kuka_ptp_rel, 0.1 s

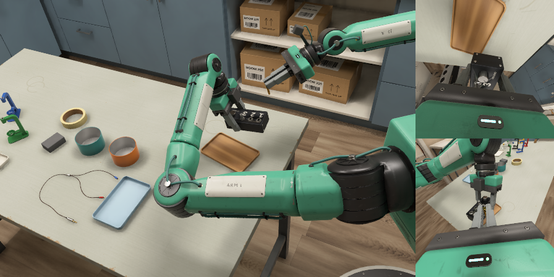R joints 100 5 -98 87 -54 22 -29, 544 282 236, -2 90 -44, 100 2 0, 7. L joints 56 62 -42 98 103 -105 87, 534 377 126, -17 -39 -91, 80 -59 11, 58. Torso joints 541. Camera -377 579 968, 71 -7 -70, -20 -97 -10

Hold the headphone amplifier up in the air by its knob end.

R: PTP_REL {A1 -0.32, A2 -1.00, A3 -0.11, A4 -0.96, A5 -0.05, A6 -0.05, A7 -0.09}
R: GRIP(0.0)
L: PTP_REL {A1 2.91, A2 -1.94, A3 -2.81, A4 -1.85, A5 0.40, A6 0.47, A7 -0.47}
L: GRIP(47.8)
